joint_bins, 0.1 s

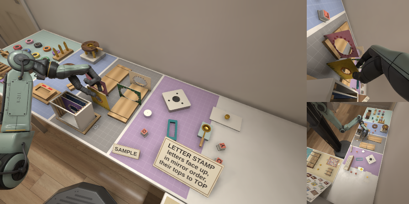R joints -14 10 112 -57 -97 5, 557 -89 105, -20 -64 -74, 90 -42 12, 6, tips 20 39 149, 21 74 150, 8 53 89, -13 48 79. Torso joints 601. Base. Camera 155 -409 619, 61 9 -78, 20 -98 5

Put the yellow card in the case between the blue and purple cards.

125 129 122 120 129 128 14 128 128 128 128 128 128 128 128 128 128 128 128 128 128 128 128
